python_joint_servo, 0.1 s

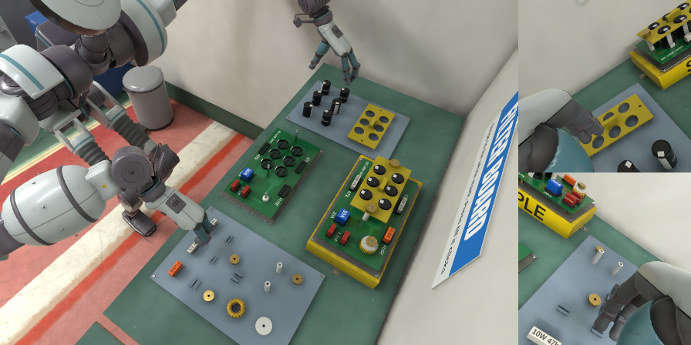R joints 122 65 -77 129 61 -81 64, 674 -232 900, -1 0 -100, 100 0 -1, 35, tips 22 30 153, 34 86 154, 9 86 154. L joints 19 110 19 108 90 -50 31, 721 487 973, 0 -1 -100, -100 0 0, 119, tips 21 14 152, 30 -130 154, 6 -130 154. Torso joints 267. Base. Camera 1031 -477 1721, -31 50 -81, 84 54 2
right.servo_j([2.127, 1.132, -1.352, 2.249, 1.058, -1.419, 1.117])
right.gripper.move(0.035)
right.move_thumb(0.022, 0.030, 0.153)
right.move_index(0.034, 0.086, 0.154)
right.move_middle(0.009, 0.086, 0.154)
left.servo_j([0.327, 1.925, 0.327, 1.890, 1.577, -0.878, 0.546])
left.gripper.move(0.119)
left.move_thumb(0.021, 0.014, 0.152)
left.move_index(0.030, -0.130, 0.154)
left.move_middle(0.006, -0.130, 0.154)
torso.move(0.267)
base.move(0.000, 0.000, 0.000)

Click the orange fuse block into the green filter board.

right.servo_j([2.098, 1.232, -1.337, 2.230, 1.077, -1.348, 1.022])
right.move_index(0.034, 0.085, 0.154)
left.servo_j([0.323, 1.927, 0.327, 1.889, 1.576, -0.876, 0.547])
torso.move(0.268)
